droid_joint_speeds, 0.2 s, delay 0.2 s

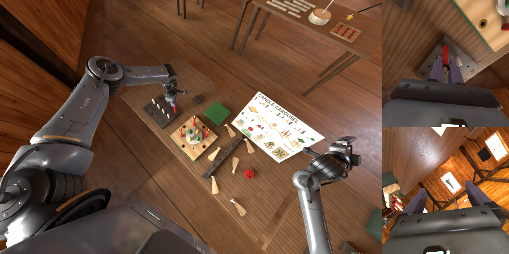R joints 18 42 -30 100 51 -60 54, 620 -486 397, 73 -61 -31, 68 56 48, 94. L joints 82 35 -124 60 -53 12 -134, 563 371 147, 0 0 -100, -97 -25 0, 19. Torso joints 570. Base. Head 30 69. Camera 208 28 917, 31 18 -93, 50 -87 0

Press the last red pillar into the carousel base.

[-0.01, 0.01, 0.01, 0.01, -0.01, 0.00, 0.01, 0.00, 0.29, 0.20, 0.06, 0.54, -0.20, -0.17, 0.10, 1.00, 0.000, 0.000, 0.000, 0.00, 0.00, 0.00]
